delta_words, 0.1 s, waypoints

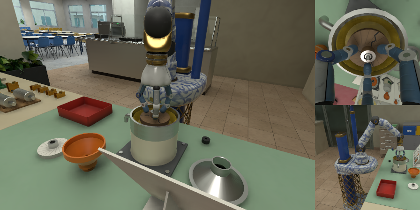R 1 238 470, 0 100 -1, 89 0 -45, 43, tips 0 -30 147, 26 15 147, -25 15 146. Base. Camera 400, 2 42 91, 100 -4 0

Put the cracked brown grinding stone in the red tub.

R down 1 away 1 tipaway 0 close 21t500513500i490494500m509495500 B500500500
